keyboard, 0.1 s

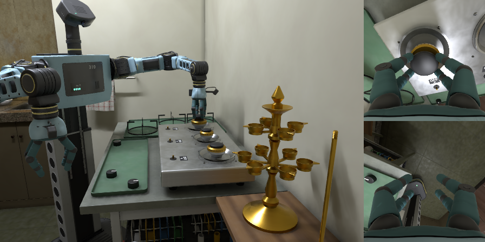R -342 284 648, 0 100 -1, -83 -1 -56, 45, tips 18 -31 131, 19 31 131, -19 31 131, -19 -31 131. L 79 294 1257, 0 100 0, -23 0 -97, 41, tips 19 28 131, 19 -28 131, -19 -29 131, -19 29 131. Base. Camera 1302, 0 25 97, 100 2 0

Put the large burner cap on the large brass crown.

L> a1 f3 s1 x14
